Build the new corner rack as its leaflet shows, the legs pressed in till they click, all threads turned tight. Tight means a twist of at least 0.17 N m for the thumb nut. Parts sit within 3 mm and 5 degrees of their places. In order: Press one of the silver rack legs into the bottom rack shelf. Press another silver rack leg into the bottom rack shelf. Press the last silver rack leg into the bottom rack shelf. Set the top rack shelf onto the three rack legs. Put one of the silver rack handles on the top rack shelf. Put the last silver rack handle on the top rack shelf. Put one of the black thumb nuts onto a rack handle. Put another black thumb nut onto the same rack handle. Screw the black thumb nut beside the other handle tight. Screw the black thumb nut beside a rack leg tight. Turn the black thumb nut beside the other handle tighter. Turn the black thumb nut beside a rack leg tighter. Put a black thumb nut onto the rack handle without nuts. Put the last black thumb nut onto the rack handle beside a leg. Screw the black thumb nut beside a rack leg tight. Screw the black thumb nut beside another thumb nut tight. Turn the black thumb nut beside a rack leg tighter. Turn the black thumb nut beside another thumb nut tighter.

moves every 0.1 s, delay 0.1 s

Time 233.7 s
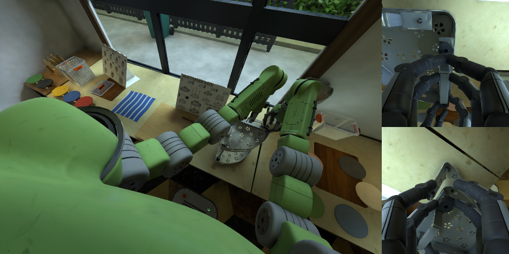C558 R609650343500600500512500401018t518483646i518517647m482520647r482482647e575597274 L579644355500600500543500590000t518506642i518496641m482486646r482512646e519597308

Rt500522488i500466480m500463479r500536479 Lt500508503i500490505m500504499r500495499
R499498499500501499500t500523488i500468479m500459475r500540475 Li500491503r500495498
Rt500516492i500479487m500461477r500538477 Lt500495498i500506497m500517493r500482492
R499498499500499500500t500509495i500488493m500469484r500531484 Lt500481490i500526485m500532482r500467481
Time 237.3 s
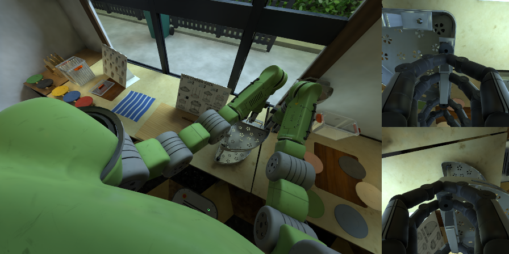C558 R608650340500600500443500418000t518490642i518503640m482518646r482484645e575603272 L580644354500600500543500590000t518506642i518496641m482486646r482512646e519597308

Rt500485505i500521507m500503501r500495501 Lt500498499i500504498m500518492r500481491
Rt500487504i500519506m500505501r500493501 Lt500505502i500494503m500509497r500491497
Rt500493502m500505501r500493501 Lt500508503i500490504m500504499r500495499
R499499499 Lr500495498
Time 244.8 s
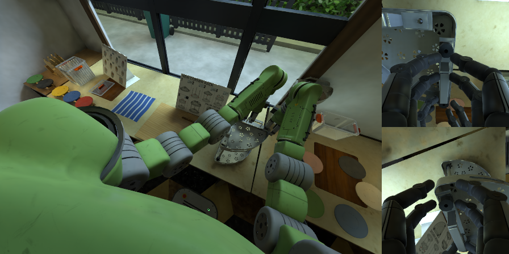C558 R608650340500600500432500427030t518477647i518523646m482523646r482477646e575604271 L579644355500600500543500590016t518516645i518484646m482484646r482514647e519597308

Lt500507501i500492501
Li500497500r500505500
hold
Lt500499500
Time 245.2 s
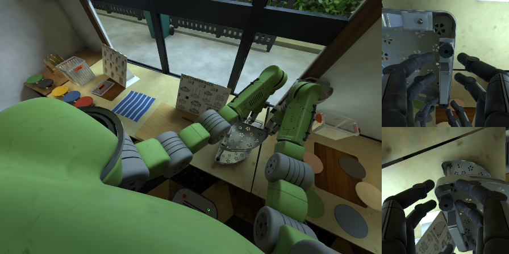C558 R608650340500600500432500427030t518477647i518523646m482523646r482477646e575604271 L579644355500600500543500590033t518525647i518475646m482476646r482524647e519597308

Lt500499500
Li500501500
Lt500499500
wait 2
L498492499501500499500
L498481499
L498474498504500494500
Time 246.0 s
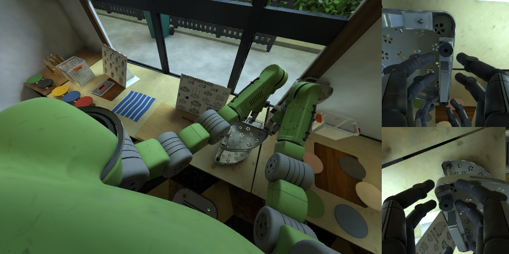C558 R608650340500600500432500427030t518477647i518523646m482523646r482477646e574604271 L579641355501600501543499590032t518524646i518476646m482476646r482524647e519596308

R499498499 L496471498510500487500t500502500i500498500m500499500r500501500
R498490499 L485477501511496486500m500498500r500502500
R497479499 L472483504507489488500
R498471499502499498500 L460491509503484491500r500501500
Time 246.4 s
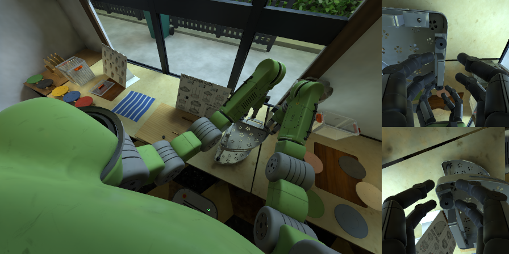C558 R608646340500600501432500427030t518477647i518523646m482523646r482477646e575602272 L574630356519597515534479592035t518526647i518475646m482474646r482526647e509605303

R498466499506500497500t500499500i500501500m500501500r500499500 L453497512500480493500
R495468498511498495500t500497500i500503500m500503500r500497500 L449501513498478494500
R491471496516496492500 L449501513498478495500
R478481492514489493500 L449500513498478495500
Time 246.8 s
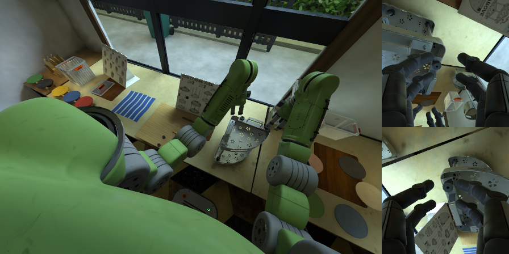C558 R607632339508598517435518426035t518474647i518525646m482525646r482475646e571603265 L554630361523595521502478598035t518526647i518474647m482474646r482526647e496614301

R464491490508480495500 L449500513498478495500
R456497490503474496500 L450500514498478495500
R452500490501473497500 L450501516498478494500
R452501491501473497500 L450501516497478494500
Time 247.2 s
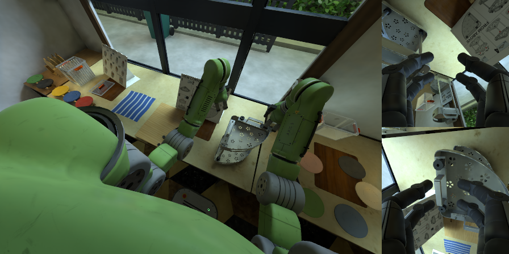C558 R590629336507596528465528411036t518474647i518526646m482526646r482474646e563608256 L533630368525593526469482593035t518526647i518474647m482474646r482526647e485619301

R452501491501472497500 L450501516497478494500
R452501489501472497500 L450500515498478493500
R452501488502472496500e486510486 L450500514498479493500
R452500489503473496500 L450499514498479493500
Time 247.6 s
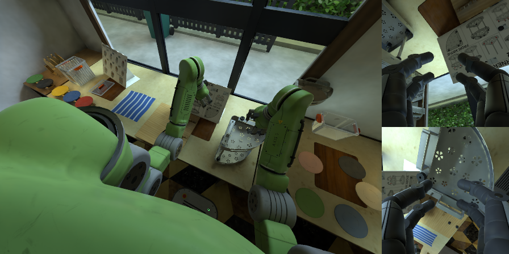C558 R569629332500595532505532405036t518474647i518526646m482526646r482474646e556611248 L512629375526592531439490579035t518526647i518474647m482474646r482526647e476623302

R452500489503473496500 L450500513498479492500
R453500490504473496500 L449499513498479492500
R453501490504473495500 L449500513497479492500
R454501489505474495500 L450500513497480492500
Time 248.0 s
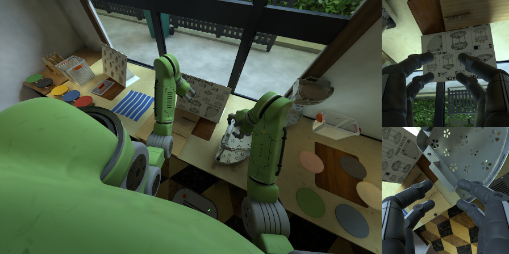C558 R549628328494593536544535418036t518474647i518526646m482526646r482474646e551613241 L490628382527590535417503556035t518526647i518474647m482474646r482526647e467625304

R453500489505474495500 L450500512498480492500
R453500489505474494500 L452499508498480492500
R454499489506474494500 L456499504498482492500
R454500488507474494500 L464499501498485493500
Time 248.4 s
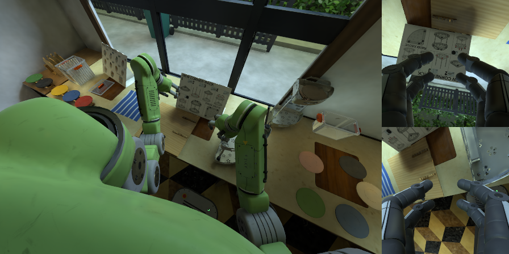C558 R528628324488591540575535444036t518474647i518526646m482526646r482474646e548615236 L469629386528587540406516530035t518526647i518474647m482474646r482526647e458627305

R454500488507475494500 L474499500499489496500
R457500489507476494500 L486499500499494498500
R460500490507477495500e493508500 Le500488489
R467500492506481496500 L501499499500499500500
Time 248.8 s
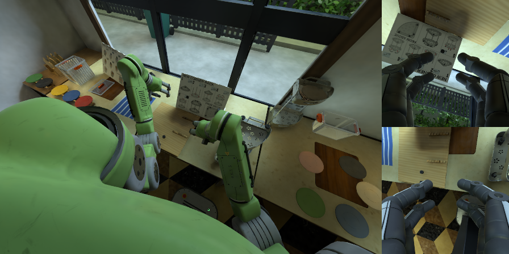C558 R509628320481588544593531479036t518474647i518526646m482526646r482474646e545617234 L462629387527587541404521519035t518526647i518474647m482474646r482526647e455627306

R476500494504486497500
R486499496502492498500
R495499497501497500500
hold
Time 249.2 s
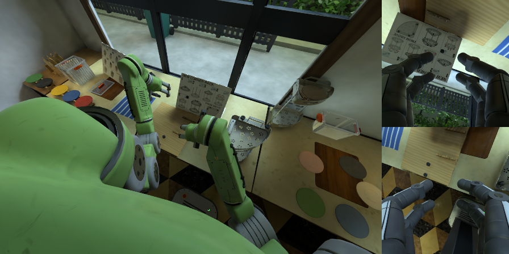C558 R501628319478587545596528493036t518474647i518526646m482526646r482474646e544618234 L462629387527587541404521519035t518526647i518474647m482474646r482526647e455627306

hold
hold
hold
R501499499
R502499499 L501499499
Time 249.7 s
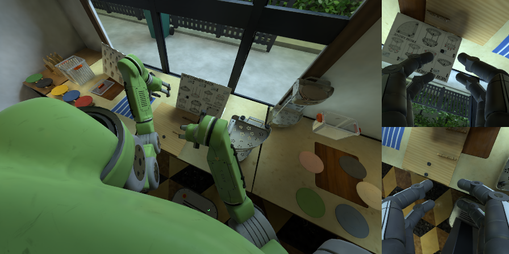C558 R501628319478587545596528493036t518474647i518526646m482526646r482474646e544618234 L462629387527587541404521519035t518526647i518474647m482474646r482526647e455627306

R502499498
L502498498
R501500498
hold
